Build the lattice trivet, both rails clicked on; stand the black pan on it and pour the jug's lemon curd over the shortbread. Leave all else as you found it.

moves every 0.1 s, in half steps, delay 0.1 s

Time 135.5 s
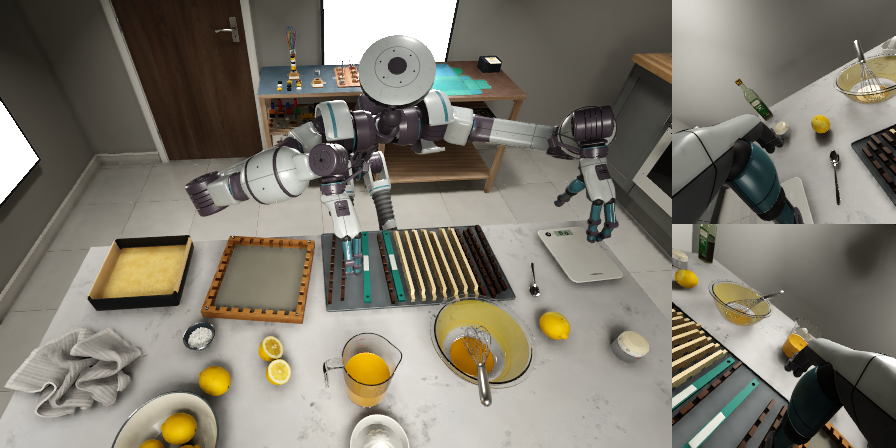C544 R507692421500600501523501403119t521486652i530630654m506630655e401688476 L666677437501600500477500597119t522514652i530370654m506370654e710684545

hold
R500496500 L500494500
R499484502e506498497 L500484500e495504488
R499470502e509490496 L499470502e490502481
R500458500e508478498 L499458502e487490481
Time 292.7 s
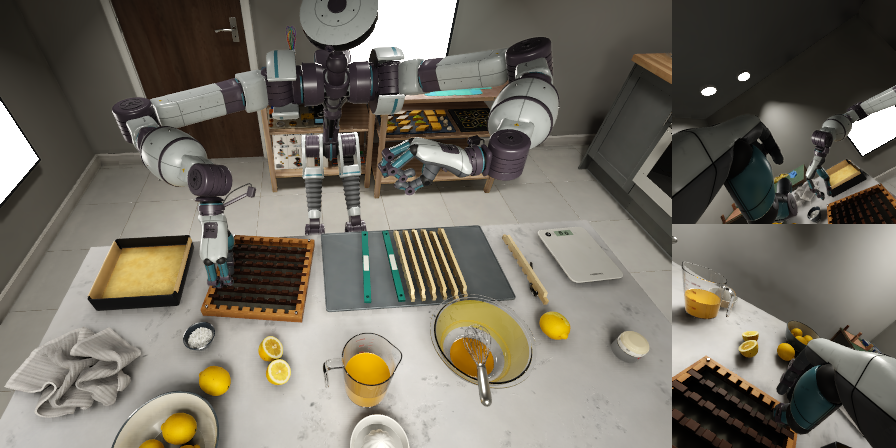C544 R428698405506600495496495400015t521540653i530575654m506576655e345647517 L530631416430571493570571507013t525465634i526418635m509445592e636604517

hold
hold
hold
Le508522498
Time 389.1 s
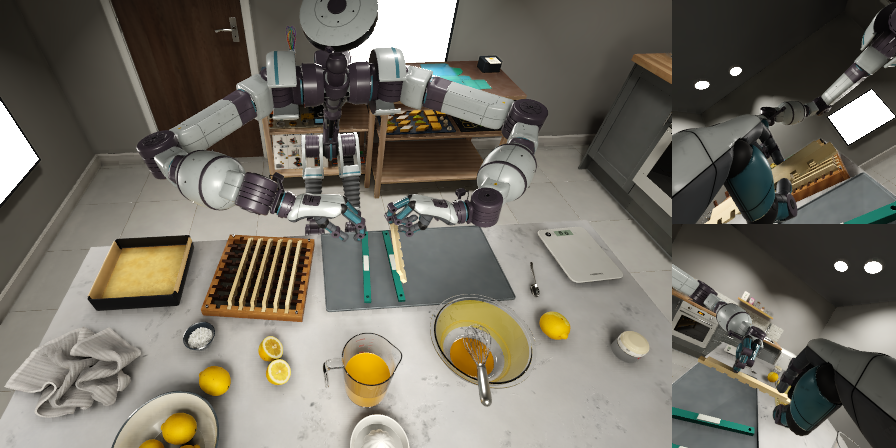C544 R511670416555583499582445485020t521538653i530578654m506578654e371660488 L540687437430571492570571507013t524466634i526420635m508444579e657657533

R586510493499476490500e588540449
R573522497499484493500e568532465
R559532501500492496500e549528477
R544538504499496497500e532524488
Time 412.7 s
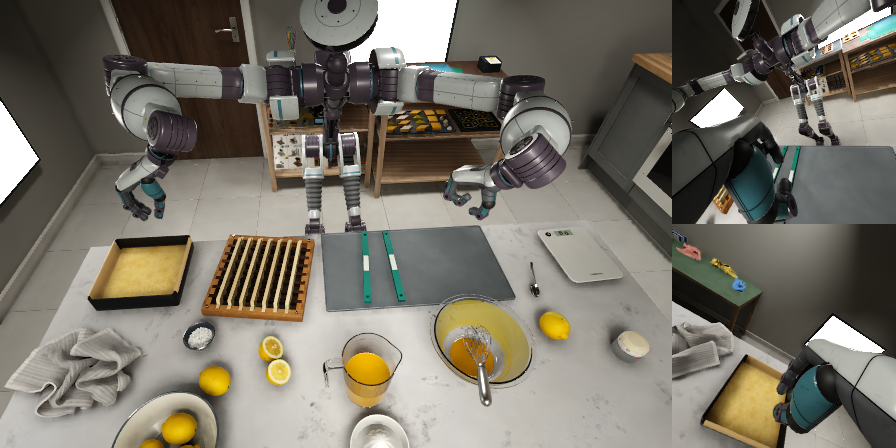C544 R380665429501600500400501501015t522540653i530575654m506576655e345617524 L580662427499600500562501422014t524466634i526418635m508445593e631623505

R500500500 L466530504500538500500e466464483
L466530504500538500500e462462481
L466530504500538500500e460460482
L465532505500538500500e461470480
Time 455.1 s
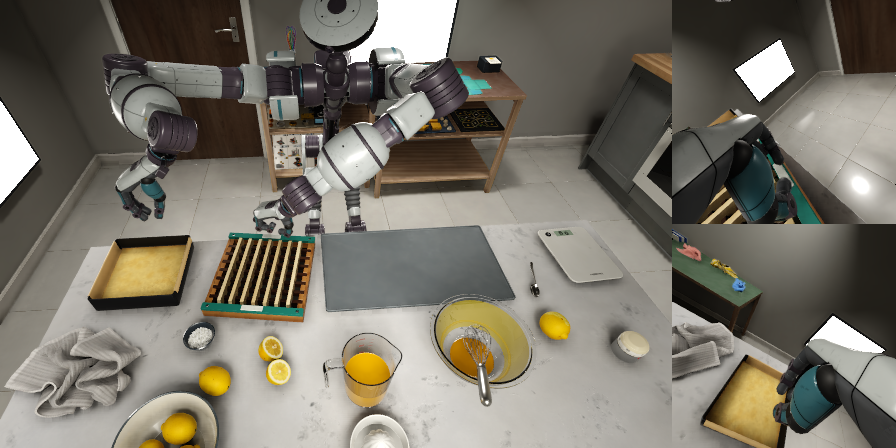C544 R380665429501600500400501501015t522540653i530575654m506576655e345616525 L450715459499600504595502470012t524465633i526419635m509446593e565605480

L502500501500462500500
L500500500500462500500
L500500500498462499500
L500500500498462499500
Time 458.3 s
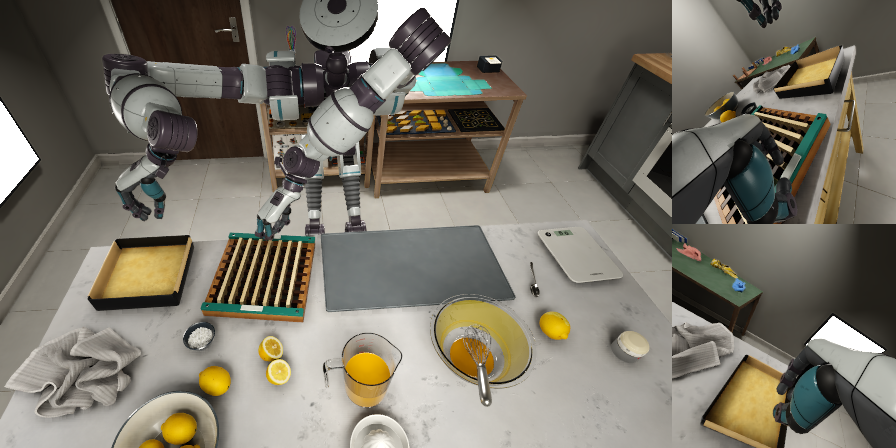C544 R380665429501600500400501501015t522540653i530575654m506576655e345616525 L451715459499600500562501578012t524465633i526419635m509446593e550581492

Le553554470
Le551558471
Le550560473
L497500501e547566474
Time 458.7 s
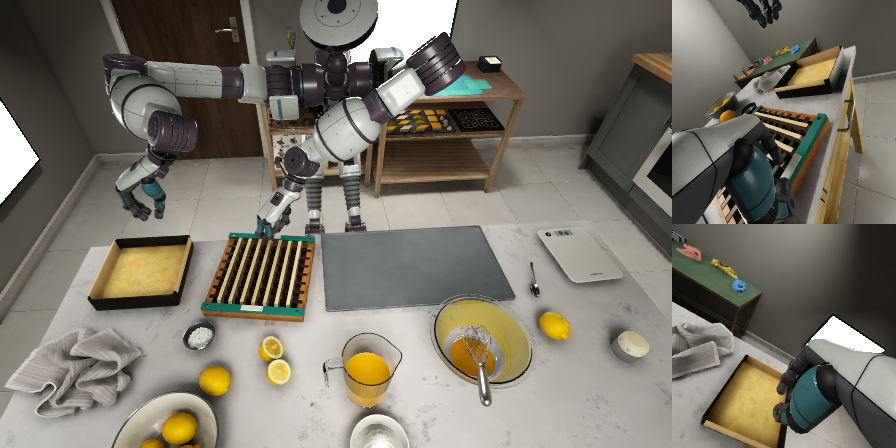C544 R380665429501600500400501501015t522540653i530575654m506576655e345616525 L451715459499600500562501578012t524465633i526419635m509446593e561592485

Le543568476
L500500500e544568479
Le540568481
Le538574482
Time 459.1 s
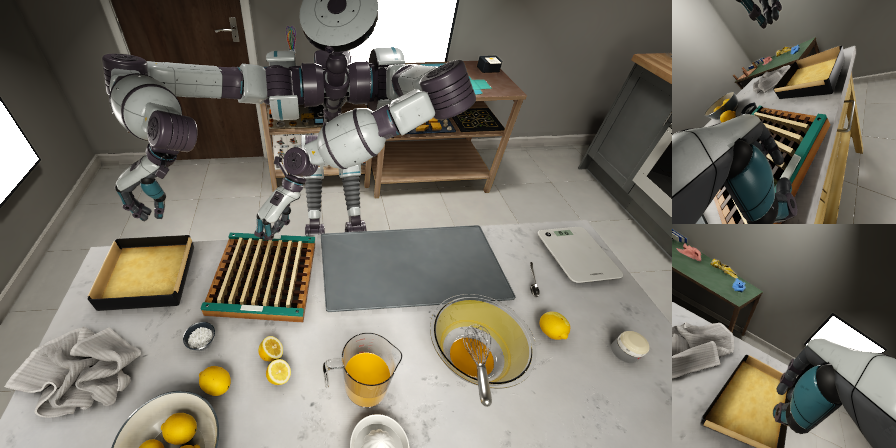C544 R380665429501600500400501501015t522540653i530575654m506576655e345616525 L451715459499600500562501578012t524465633i526419635m509446593e571606480

Le537580484
Le533580486
Re500500500 Le529578489
Le523574492
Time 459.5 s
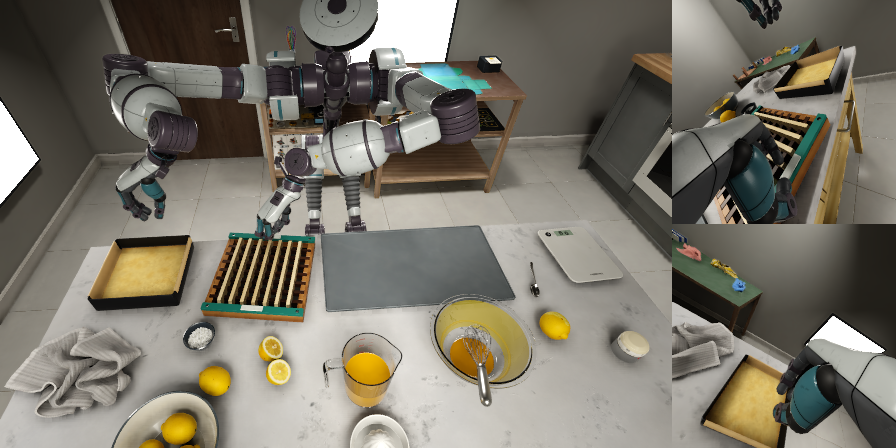C544 R380665429501600500400501501015t522540653i530575654m506576655e345616525 L451715459499600500562500579012t524465633i526419635m509446593e578622477

Le522578494
Le521582496
L500500500500502500500e517584498
L498500499e513584501
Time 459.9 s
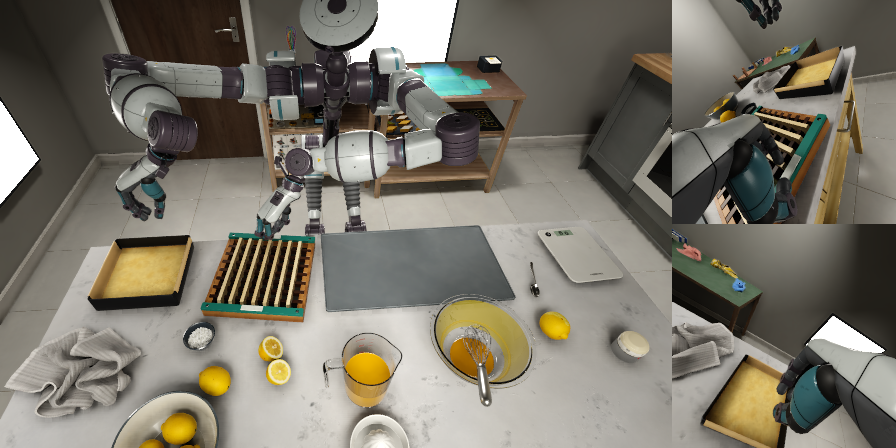C544 R380665429501600500400501501015t522540653i530575654m506576655e345616525 L451715459499600501562500579012t524465633i526419635m509446593e583639475

L498500499497492501500e500564500
L500502500498478499500
L499500502498466499500
L500500500499462497500
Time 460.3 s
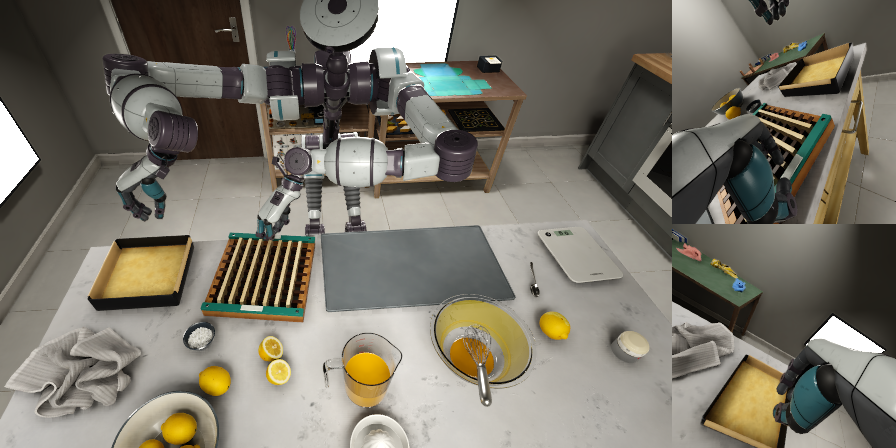C544 R380665429501600500400501501015t522540653i530575654m506576655e345616525 L451715459499600500554501584012t524465633i526419635m509446593e583652475

L499502502499462497500
L498500499498462499500
L498500499498464499500
L500500500499468497500
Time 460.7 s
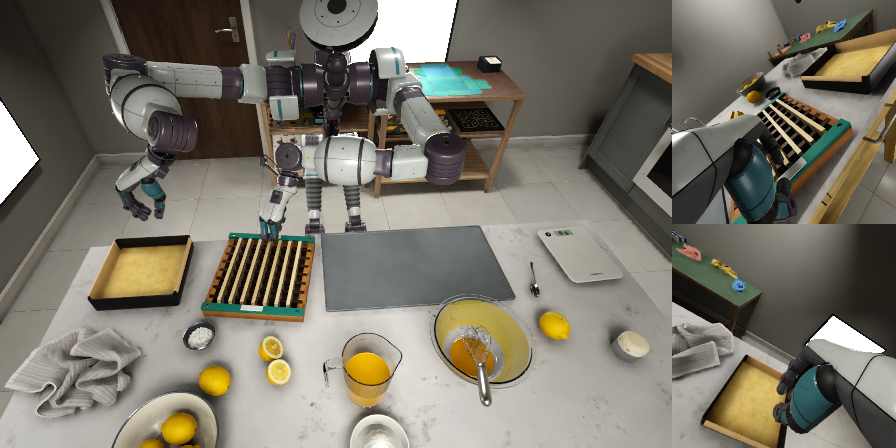C544 R380665429501600500400501501015t522540653i530575654m506576655e345616525 L451715459499600499528501596012t524465633i526419635m509446593e576653474

L500500500499476497500e471496495
L500500500501484498500
L500500500500492500500
hold
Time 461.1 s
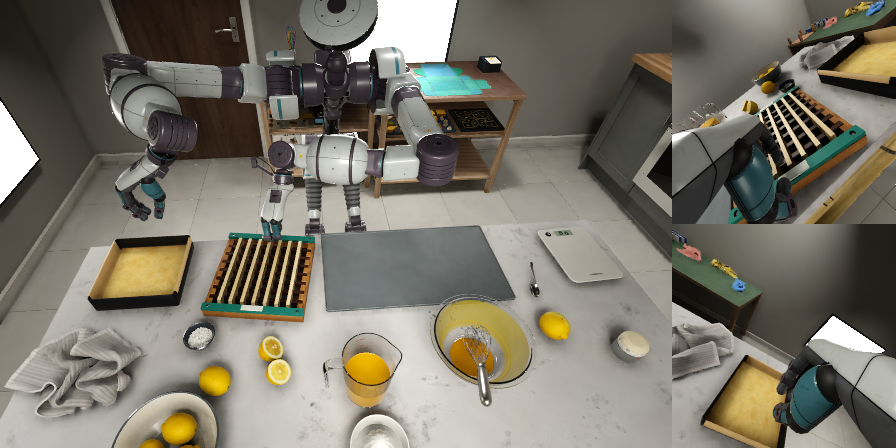C544 R380665429501600500400501501015t522540653i530575654m506576655e345616525 L451715459500600499512501599012t524465633i526419635m509446593e571654473

hold
hold
hold
Lt499497500i500503500
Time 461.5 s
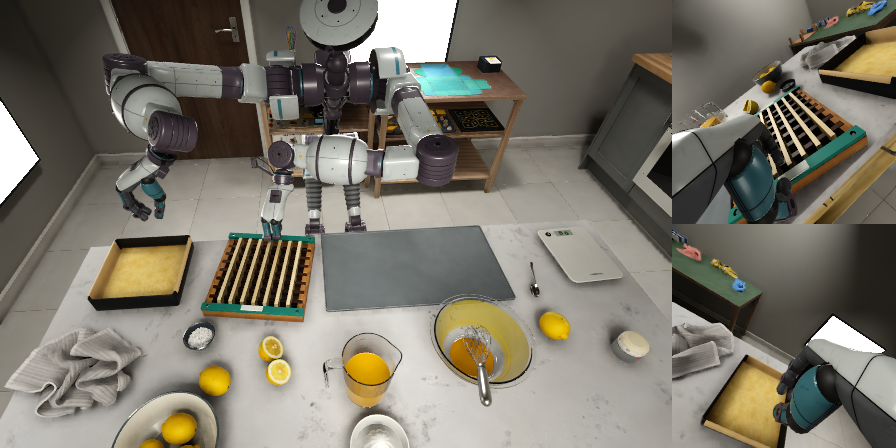C544 R380665429501600500400501501015t522540653i530575654m506576655e345616525 L451715459499600499512501599012t524465633i526419635m509446593e570654473

Lt500495500i501504500
Li501504500
Li500504500
Li500504500
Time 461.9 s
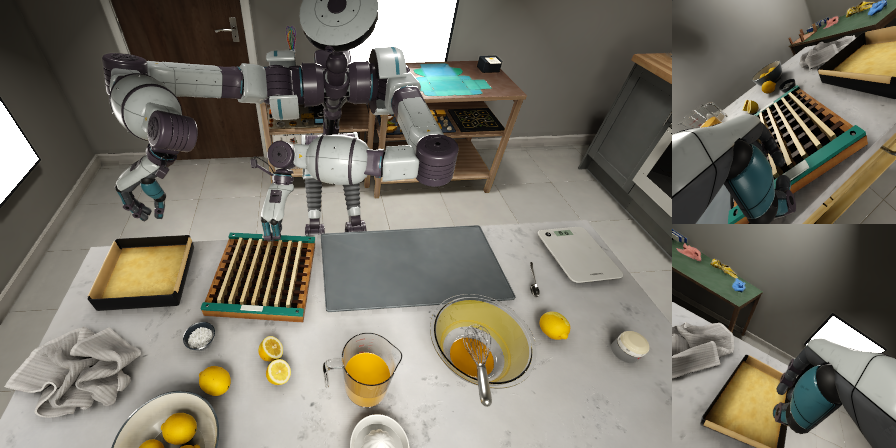C544 R380665429501600500400501501015t522540653i530575654m506576655e345616525 L451715459500600499512501599006t524461633i527423635m509446593e570654473

Lt499498500i500504500
Lt500497500i501504500
Lt500496500i501504500
Lt500496500i500504500
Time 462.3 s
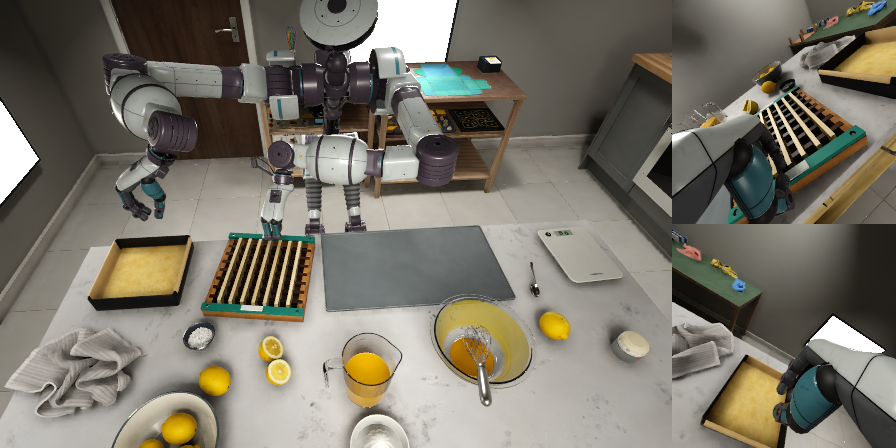C544 R380665429501600500400501501015t522540653i530575654m506576655e345616525 L451715459500600499512501599001t524458633i527428635m509446593e570654473

Lt500496500i500504500
Lt500496500i500504500
Lt500496500i500504500
Lt500496500
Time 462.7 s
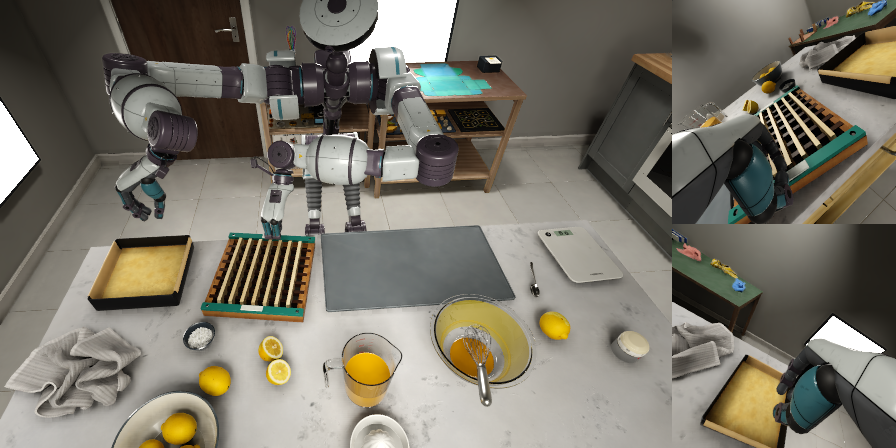C544 R380665429501600500400501501015t522540653i530575654m506576655e345616525 L451715459500600499512501599000t524454633i527433635m509446593e570654473

Lt500496500
Lt501497498i501504498m500500499
Lt500498499i500503499m500501496
hold
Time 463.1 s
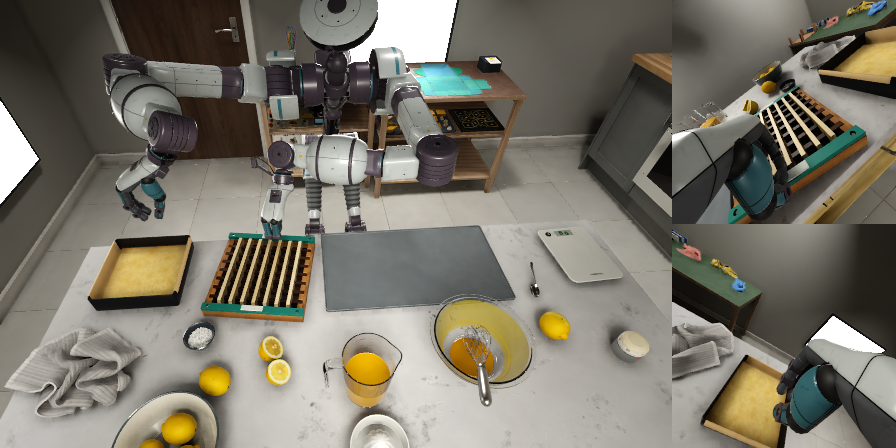C544 R380665429501600500400501501015t522540653i530575654m506576655e345616525 L451715459500600499512501599000t524451633i528435635m509446592e570654473

Li500502499m500500496
Lm500500497
Lm500499497
hold
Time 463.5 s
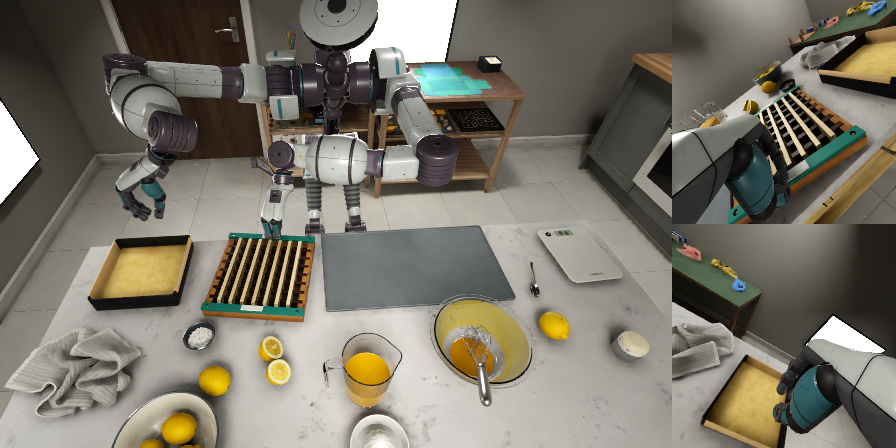C544 R380665429501600500400501501015t522540653i530575654m506576655e345616525 L451715459500600499512501599000t524451634i528435636m509446587e570654473

hold
L500506500501498498500t500499499
L502512501i500501499
L503516499500498500500
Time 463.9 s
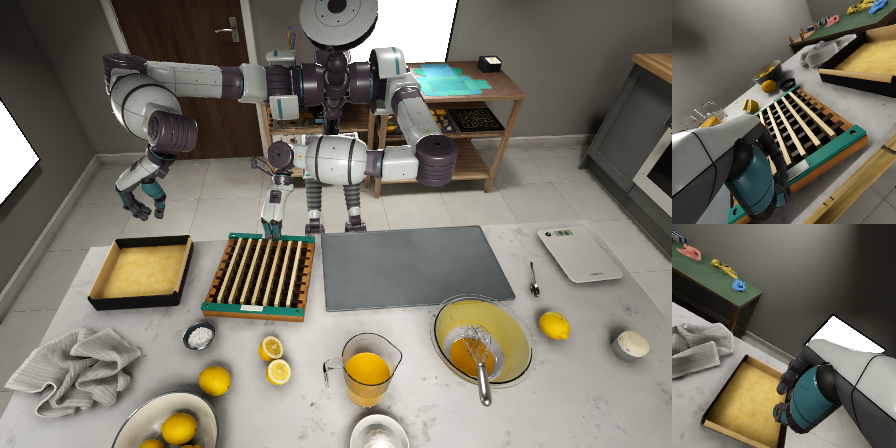C544 R380665429501600500400501501015t522540653i530575654m506576655e345616525 L451716459500600499511501599000t524452633i528435635m509445586e570654473

L504514497500498500500
L503512499
L501512498500498500500
L501514498
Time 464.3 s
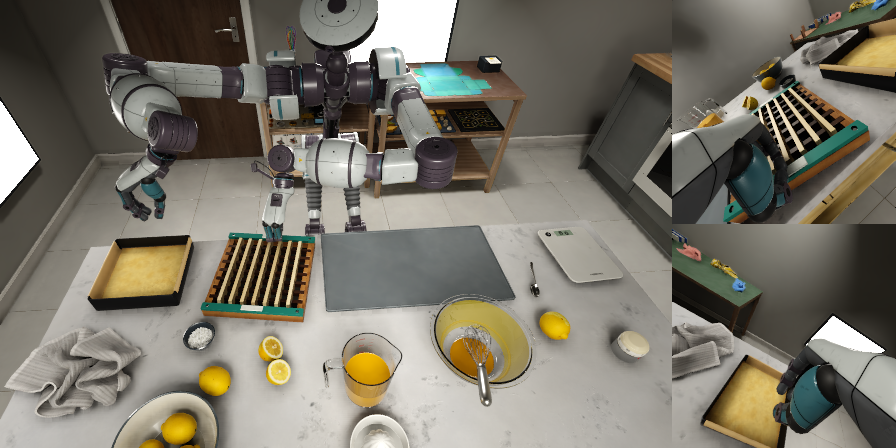C544 R380665429501600500400501501015t522540653i530575654m506576655e345616525 L452719459500600499510501599000t524452633i528435635m509445586e570656473

L502518501501498498500i500501500e494500499
L503524499501498498500t501492496i501507497e496504500
L503528499501498498500t503485492i503514493m500500499
L504532500501498498500t503481490i503517491m500500497
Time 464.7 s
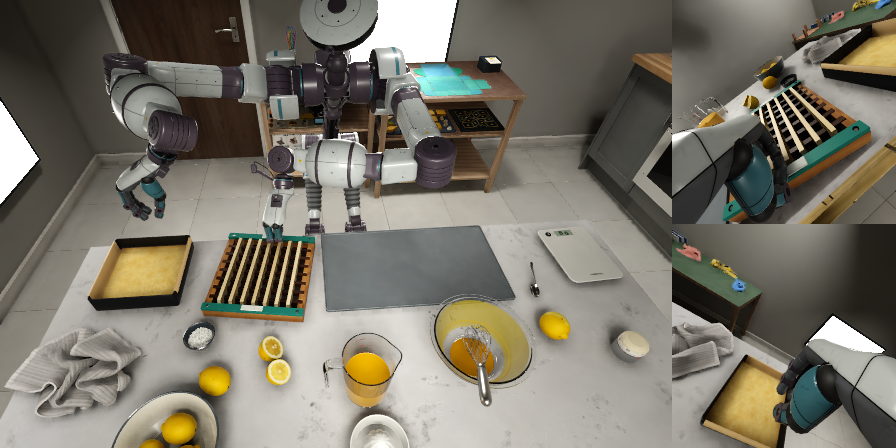C544 R380665429501600500400501501015t522540653i530575654m506576655e345616525 L452719459500600499509501600000t524451632i528436633m509445586e569656473

L504536500m500500496
Lm500500496
Lm500500497
L503536502m500499497
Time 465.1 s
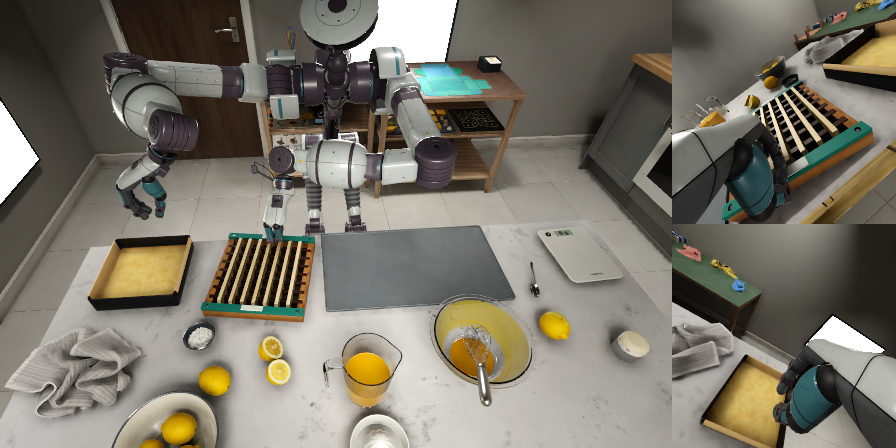C544 R380664430501600500400501501015t522540653i530575654m506576655e345616525 L452720458499600498508502600000t524450631i529436632m509445582e570657473

hold
L503534502
L503524502
L503512502
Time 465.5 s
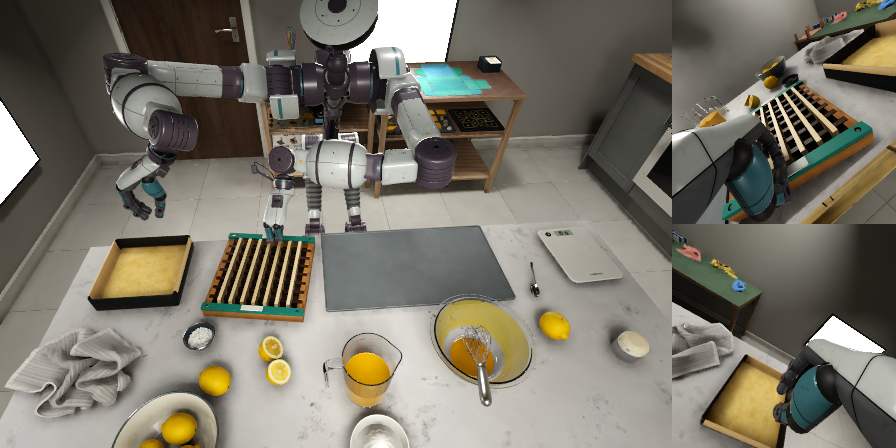C544 R380665430501600500400501501015t522540653i530575654m506576655e345616525 L452720458499600498508502600000t524450631i529436633m509444579e570657473

L503502502
L503490502
L502480501e497480498
L500474500i503516490
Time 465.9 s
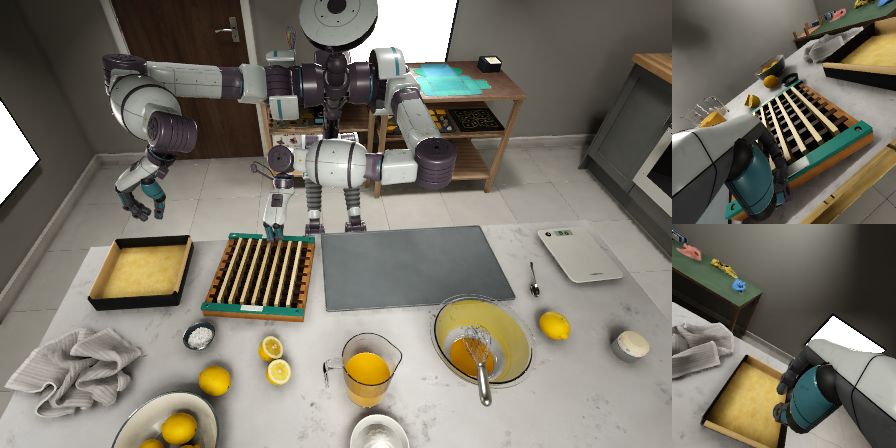C544 R380665429501600500400501501015t522540653i530575654m506576655e345616525 L452718459500600499508501600000t524450632i529437634m509444579e570656473

L500482500t503483490
Li503515490
L500500500
hold
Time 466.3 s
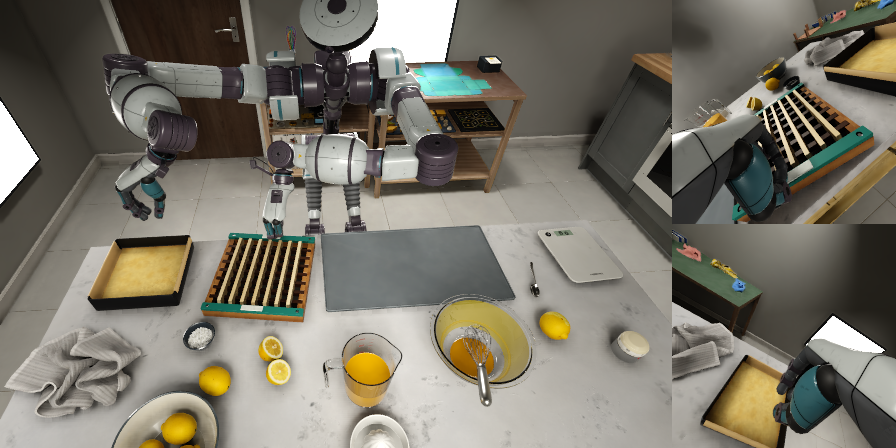C544 R380665429501600500400501501015t522540653i530575654m506576655e345616525 L452715459501600499508501600000t523450632i528437634m509444579e570653472

hold
hold
Lt503488492i503511493m500499497
Lt502492495i502506496
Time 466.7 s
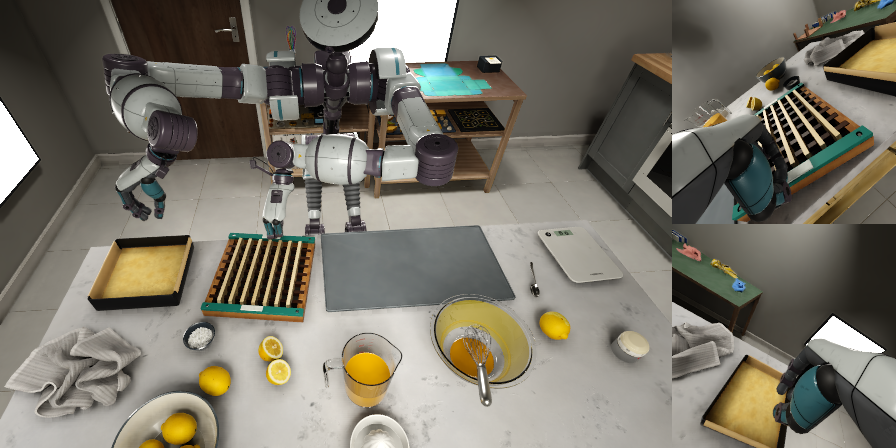C544 R380665429501600500400501501015t522540653i530575654m506576655e345616525 L452715459501600499508501600000t523450632i528437634m509444579e570653472

Lt501496497i501502498m500499497
L500496500t501501499i501498500m500499497
L500486500t500502500i499497501m500500502
L500470500i500498501m500502506
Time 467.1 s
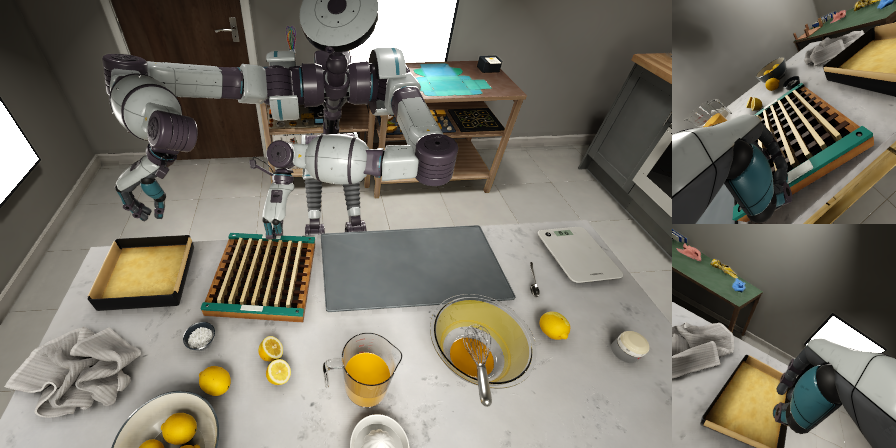C544 R380665429501600500400501501015t522540653i530575654m506576655e345616525 L452714459501600499508501600000t524451632i529435634m509443574e570653472

L500454500m500502507
L500442500t501493497i501507497m500501506e500464500
L500438500t502485492i502514492e497460501
L500446500t503482490i503516489m500500499e497466501
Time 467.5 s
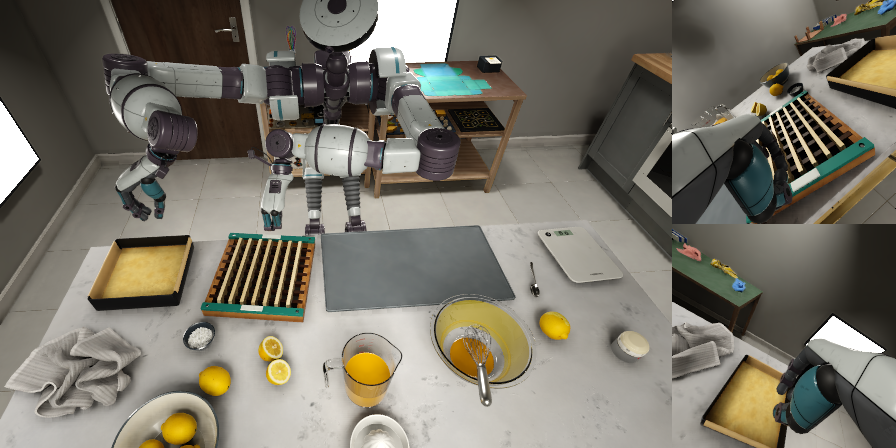C544 R380665429501600500400501501015t522540653i530575654m506576655e345616525 L452704459501600499508501600000t524451632i529435634m509445583e570649472

L500464500t503488493i503511493m500500496
L500480500t502493496i502507496
Lt502498498i502503498m500500497
Lt501502500i501498500m500499497
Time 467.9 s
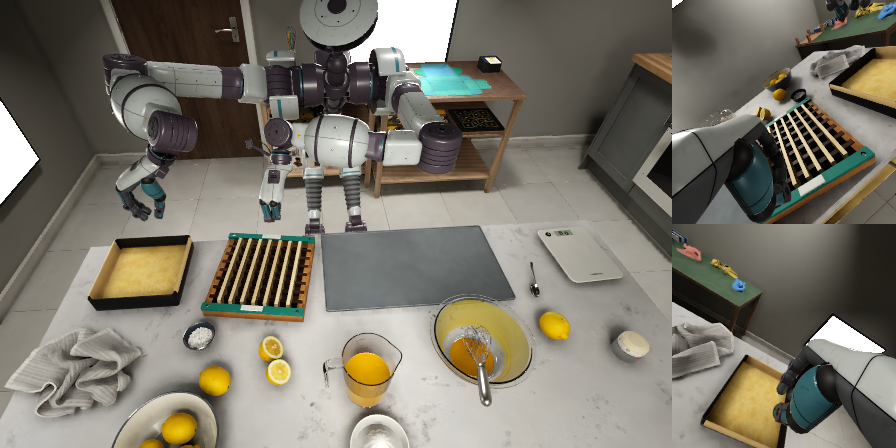C544 R380665429501600500400501501015t522540653i530575654m506576655e345616525 L452697459501600499508501600000t523450631i529436634m509445579e570643472

Lt500504501i500496501
Lm500500502
Lt500499499i500501499m500501505 B500498500
Lt502490495i502510495m500501506 B500492500
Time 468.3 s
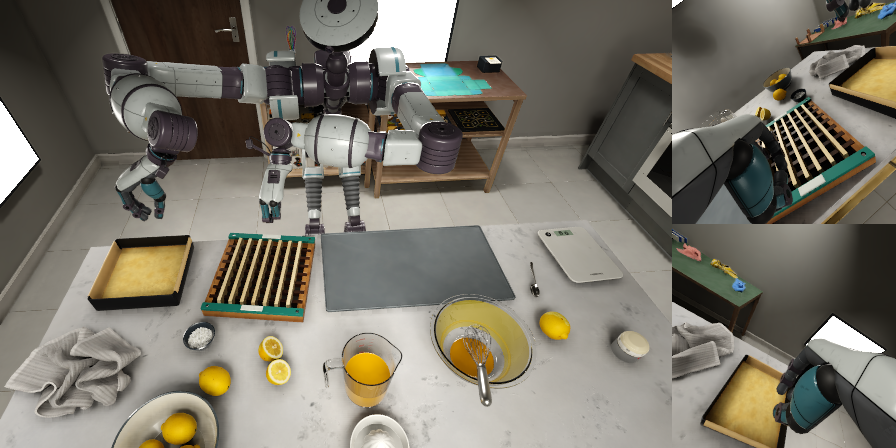C544 R380665429501600500400501501015t522540653i530575654m506576655e345616525 L452697459501600499508501600000t523453632i529432635m509445579e570643472

Lt503482491i503517490m500500502 B499484499
Lt500504503i498496503m499500511 B499476499
Lt500503503 B499471498
Lm500500508 B499469498
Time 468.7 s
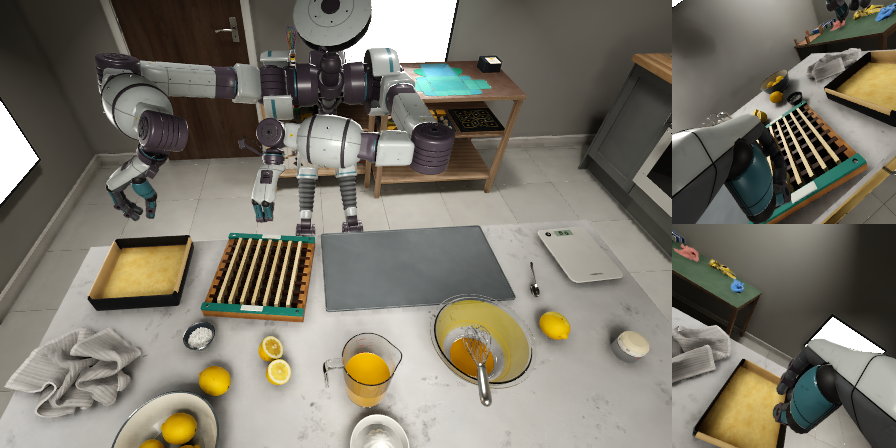C544 R375664429500600500400500501015t522540653i530575654m506576655e339616524 L447697458500600499508501600000t523450631i528436633m509445585e564643472

Lt500500501 B499470498
Lt501496497i501505496m500500499 B499474499
Lt502488492i502513491m500501496 B499481499
Lt503484490i503517489 B500490500
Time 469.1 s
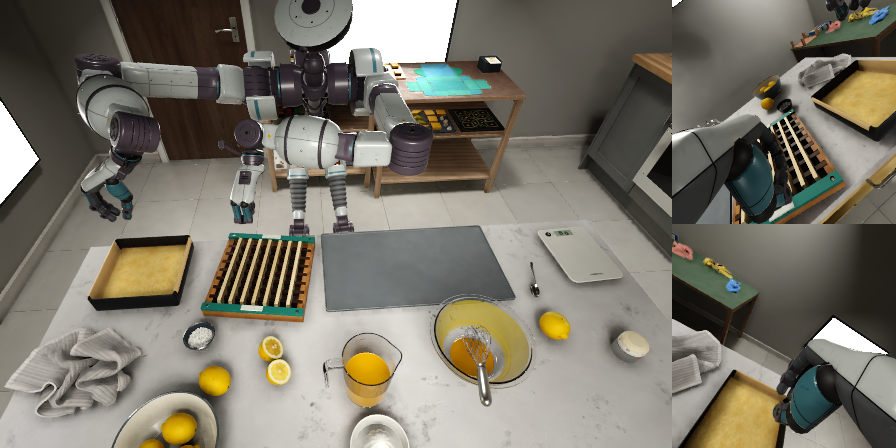C544 R359665429501600500400501502015t522540653i530575654m506576655e326616524 L431697458501600499509501600000t524451631i530434634m509445592e550643471

Lt502489494i499510494m500500496
Lt502494497i498504498m500500496
Lt502499499i501502499m500500496
Lt502503501i501497501m500500496
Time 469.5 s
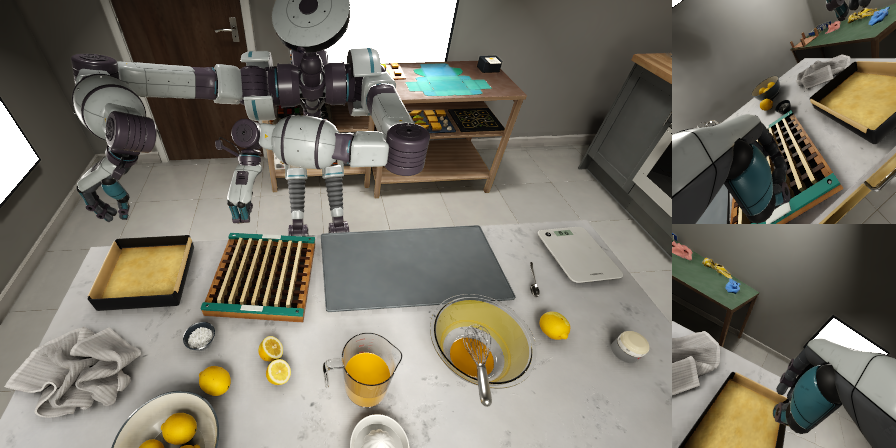C544 R358665428501600500400501502015t522540653i530575654m506576655e323616524 L431697458501600499509501600000t523449630i529436633m509446586e548643470

Lt501505502i499495502m500500496
Lm500500496
Lt501500500i500501500m500499499
Lt501490495i501510495m500499502
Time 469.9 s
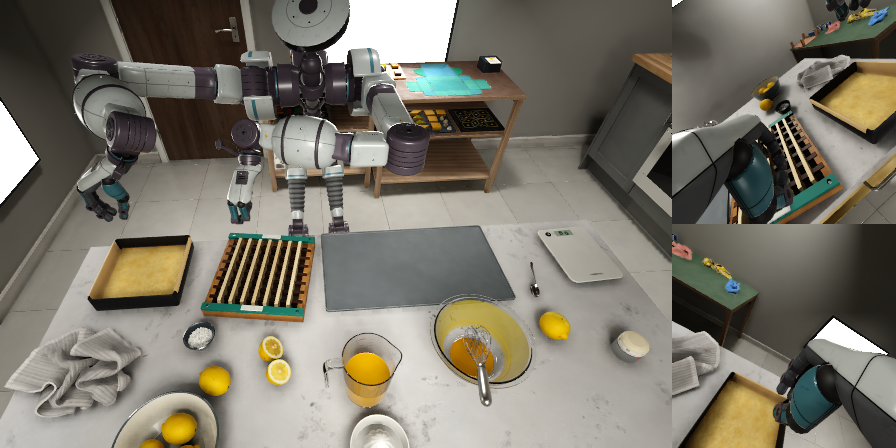C544 R357665429501600500400501502015t522540653i530575654m506576655e324616524 L430697458501600499509501600000t524454632i529431635m509446581e548643471

Lt503483491i503516490m500499501
Lt502485492i502514491m500500499
Lt502488493i503511493m500500496
Lt502495499i501501503m500501501
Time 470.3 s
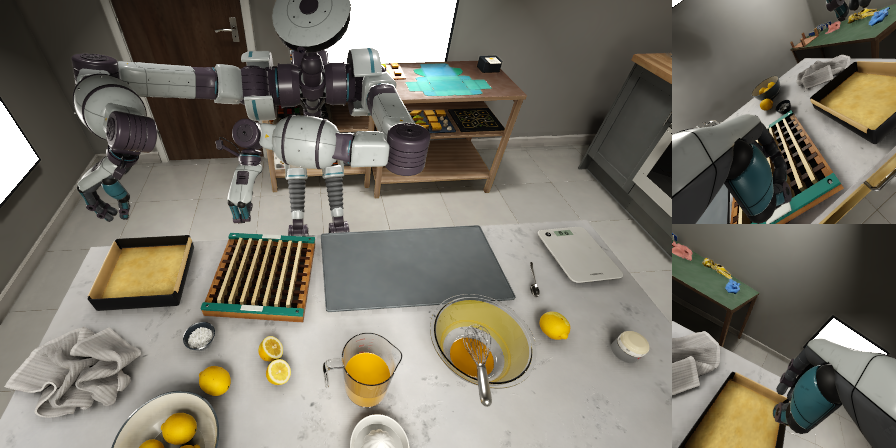C544 R358665429501600500400501502015t522540653i530575654m506576655e324616524 L430697458501600499509501600000t524450630i528436633m509445582e548643471

Lt500509514i498483518m499501524
Lt498539524i497454524m498484556
Lt497560519i502440514m497444567
Lt500549507i505457501m498433545
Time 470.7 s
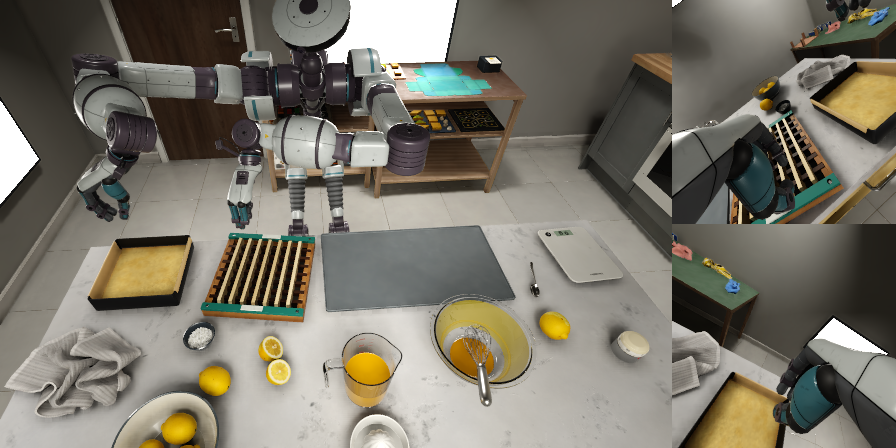C544 R358665429501600500400501502015t522540653i530575654m506576655e324616524 L430697458501600499509501600032t523474652i525402657m507440625e548643471

Lt500526497i504481496
Lt500511497i502493498
Li500496499m500485499
Lt499503499
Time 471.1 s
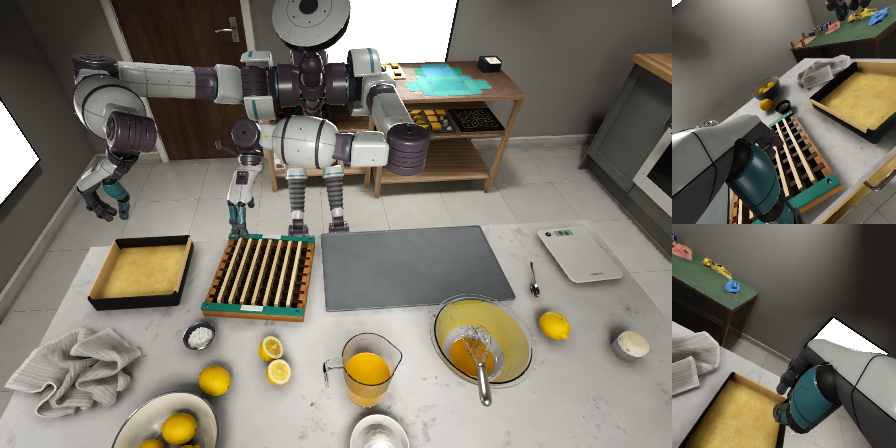C544 R358665429501600500400501502015t522540653i530575654m506576655e324616524 L430697458501600499509501600118t522513652i530370653m506380655e548643471

hold
Rt499498500i500502500m500502500 Lt500498500i500501500m500502500
R498502499500496500500t499495500i500505500m500505500 L498500499500502500500t500495501i500504501m500508500
R498504499500492500500 L497500498t500492502i500507501m500511501
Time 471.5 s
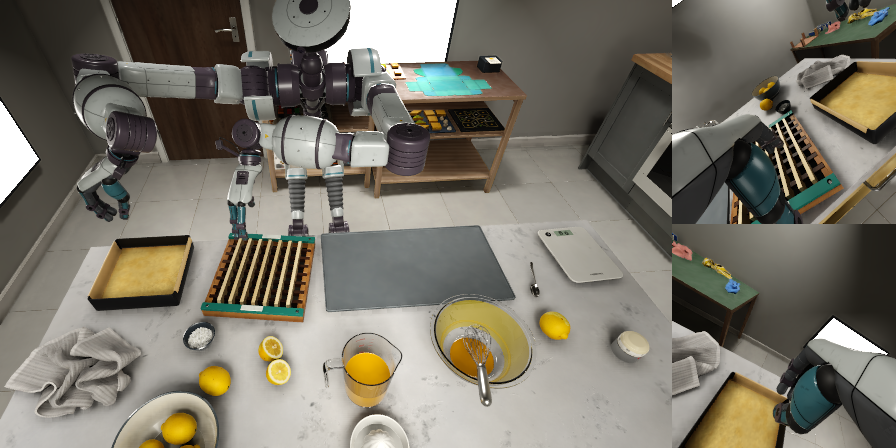C544 R358665429501600500400501502017t522539653i530576654m506577655e324616524 L430697458501600499509501600119t521513652i530373655m505372654e548643471

R496508500500486500500e489516512 L495500497500504500500t500490501i500507499m500511500
R494512499500480500500e484534512 L495502497500506500500t500489501i500504498m500510500
R489516499500472500500e477536524 L492502493500508500500t500489500i500503498m500510500
R488514498500468500500e479526529 L489502491500510500500t500489500i500504499m500510500
